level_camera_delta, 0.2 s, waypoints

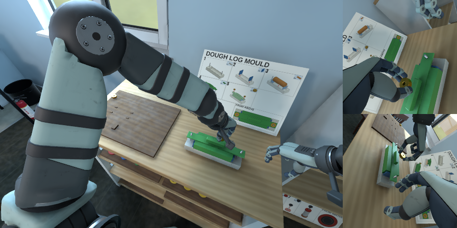R 319 443 197, 0 100 1, -56 -1 83, 44, tips 12 11 104, 20 67 105, 5 67 105, -9 34 56. L 184 460 315, 0 100 -1, -81 -1 -58, 19, tips 13 -23 104, 21 -53 106, 5 -55 105, -8 -36 47. Base. Head 24 47. Camera 1401, 0 73 68, 100 0 0

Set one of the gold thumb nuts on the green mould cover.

Rt500500500i500500500m500500500r500501500 L546502478500500500485t501489497i499505499m500505498r500500500 B500500500
